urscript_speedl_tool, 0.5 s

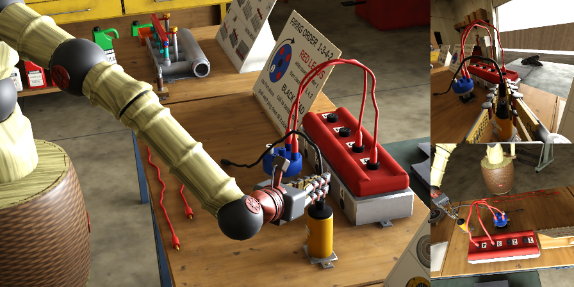R 165 758 1237, 59 24 77, 79 1 -61, 15. Camera 951, -3 47 88, 100 6 0

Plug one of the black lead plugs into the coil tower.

speedl(in_tool([-0.026, 0.000, 0.006, 0.00, 0.00, 0.00]), a=5)
rq_move(254)
